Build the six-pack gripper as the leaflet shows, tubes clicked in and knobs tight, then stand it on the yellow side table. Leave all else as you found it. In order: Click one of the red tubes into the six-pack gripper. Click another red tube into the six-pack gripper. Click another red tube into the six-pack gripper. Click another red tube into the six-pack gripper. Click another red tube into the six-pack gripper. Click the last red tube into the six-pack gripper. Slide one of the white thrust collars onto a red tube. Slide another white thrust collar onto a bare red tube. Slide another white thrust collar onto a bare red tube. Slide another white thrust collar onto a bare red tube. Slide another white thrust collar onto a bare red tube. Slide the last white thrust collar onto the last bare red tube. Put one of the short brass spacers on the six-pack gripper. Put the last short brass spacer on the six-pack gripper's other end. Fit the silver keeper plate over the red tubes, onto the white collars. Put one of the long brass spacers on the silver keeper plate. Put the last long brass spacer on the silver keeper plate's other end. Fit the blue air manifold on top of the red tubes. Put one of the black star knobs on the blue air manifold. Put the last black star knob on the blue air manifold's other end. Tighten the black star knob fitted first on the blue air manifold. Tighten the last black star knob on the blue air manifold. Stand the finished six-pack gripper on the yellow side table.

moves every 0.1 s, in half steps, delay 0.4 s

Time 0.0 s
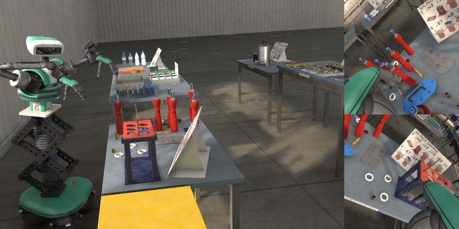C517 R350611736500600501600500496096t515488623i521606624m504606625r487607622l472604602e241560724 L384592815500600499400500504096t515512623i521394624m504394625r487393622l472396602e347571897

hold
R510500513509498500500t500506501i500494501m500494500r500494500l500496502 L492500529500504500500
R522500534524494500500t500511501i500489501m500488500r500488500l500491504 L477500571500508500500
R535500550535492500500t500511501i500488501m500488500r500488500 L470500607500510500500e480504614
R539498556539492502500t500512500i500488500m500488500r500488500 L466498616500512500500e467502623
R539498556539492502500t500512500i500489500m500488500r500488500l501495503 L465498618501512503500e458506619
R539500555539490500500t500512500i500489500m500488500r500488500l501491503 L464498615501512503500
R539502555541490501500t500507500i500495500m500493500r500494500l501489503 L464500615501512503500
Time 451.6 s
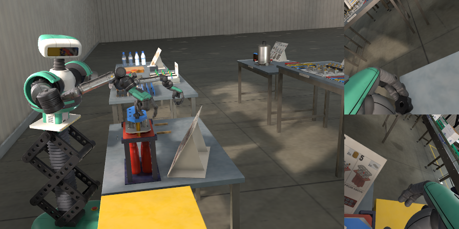C517 R459613639501600500594499467047t523527622i524588625m506588625r490541566l479539559e356586619 L498661879500600500409500460024t515474624i523435625m505435625r490457556l478459551e400606832

R542502523t506485499
R547502497t510495500
R535500470t511502502
R518500453t507509502
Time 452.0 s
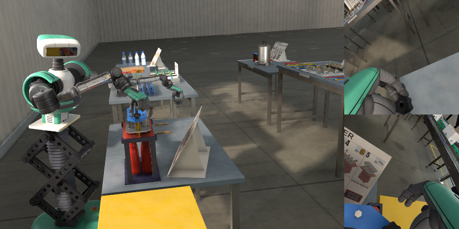C517 R456614645501600500595499468071t502502623i524588625m506588625r490541566l479539559e355585618 L497660878501600501408501460024t515474624i523435625m505435625r490457556l478459551e400606832

R496502450t500513502
R475502452t493515501
R457504468t486514501
R450506485t478512501
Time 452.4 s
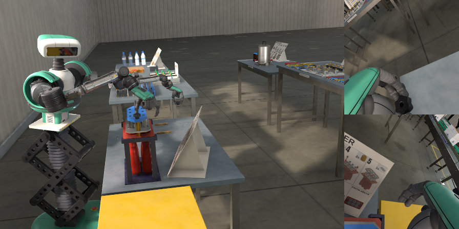C517 R463614645500600500595500468083t524490623i524588625m506588625r490541566l479539559e362585622 L497660879500600500409500460024t515474624i523435625m505435625r490457556l478459551e400606832

R452506505t472507501
R459508519t470502501
R475506513t472503500
Rt483504499
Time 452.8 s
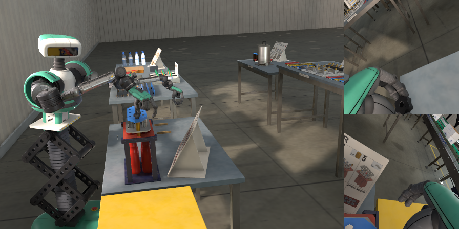C517 R458613642501600501594499467065t537508622i524588625m506588625r490541566l479539559e356586619 L498661880500600500409500460024t515474624i523435625m505435625r490457556l478459551e400606832

Rt499499500
R501500503t508496501
Rt510496501
Rt507497501
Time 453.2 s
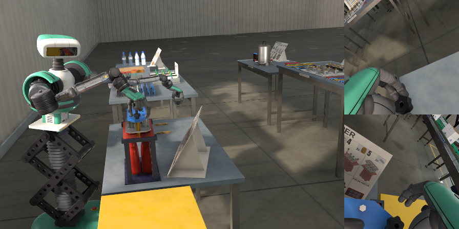C517 R452614644501600500595499467063t506510623i524588625m506588625r490541566l479539559e353586617 L498660878500600501408501460024t515474624i523435625m505435625r490457556l478459551e400606832

R502500501
R519500521
R538500537
R557500525e553492528
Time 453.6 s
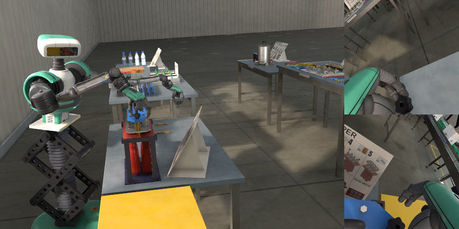C517 R453614645501600500595499468067t514506624i524588625m506588625r490541566l479539559e353586617 L498660879500600500408500460024t515474624i523435625m505435625r490457556l478459551e400606832

R564500493
R549498458
R523498438
R484500443
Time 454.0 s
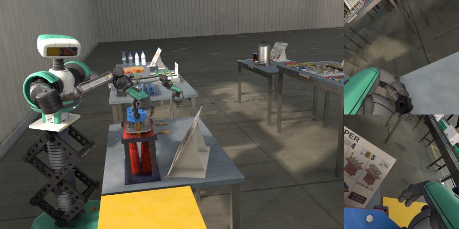C517 R458614649500600500595500468068t515505625i524588625m506588625r490541566l479539559e357586620 L497660879500600501409501460024t515474624i523435625m505435625r490457556l478459551e400606832

R455500463
R443498490
R448500510
R462502531t502492499
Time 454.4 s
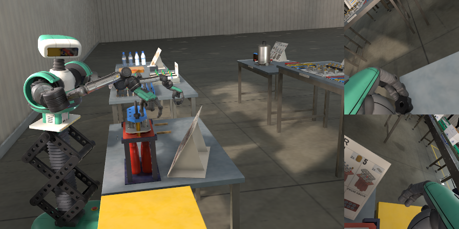C517 R465614640500600500595500468068t515506625i524588625m506588625r490541566l479539559e362586622 L498660879500600500409500460024t515474624i523435625m505435625r490457556l478459551e400607832

R480500546t503491499
R507500549t505492499
R527498543t507496500e536492518
R542500519t507500501
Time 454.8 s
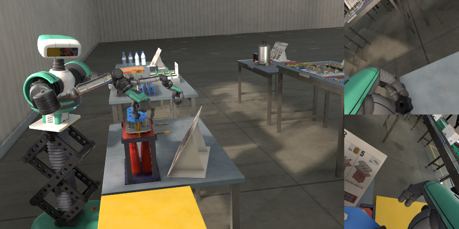C517 R455614640501600500595499468064t511509624i524588625m506588625r490541566l479539559e354586618 L498660878500600500408501460024t515474624i523435625m505435625r490457556l478459551e400607832

R547498497t505503501
R536500472t502505501
R519500458t499508501
R492500455t496508500
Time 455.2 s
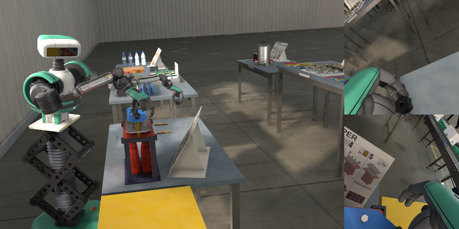C517 R459614647500600500595500468075t516499624i524588625m506588625r490541566l479539559e359586620 L497660879500600500409501460024t515474624i523435625m505435625r490457556l478459551e400607832

R470502458t493507500
R453504477t491501500
R446506498t488493500
R449506528t487485500
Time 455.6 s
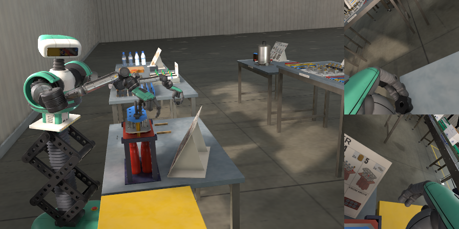C517 R464614642501600500595500468066t526507625i524588625m506588625r490541566l479539559e361586621 L498661879500600500409500460024t515474624i523435625m505435625r490457556l478459551e400607832

R459506548t492479500
R476502544t498479499
Rt505484499
Rt505498500
